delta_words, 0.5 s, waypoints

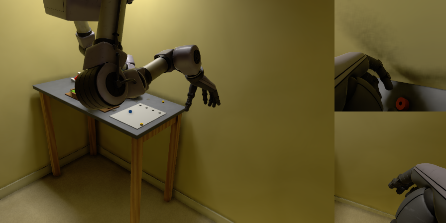R 148 343 803, 0 100 0, 77 0 64, 96, tips 15 -12 123, 26 105 124, 5 106 125, -16 106 122, -40 102 103. L -255 542 1542, -14 99 0, 23 3 -97, 16, tips 15 -25 108, 23 -68 110, 5 -44 74, -11 -40 66, -27 -38 60. Base. Camera 1348, 4 43 90, 100 -8 0

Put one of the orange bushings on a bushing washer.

R right 0 L down 26 tipaway 0 open 1i500500500m500500500r500500500l500500500
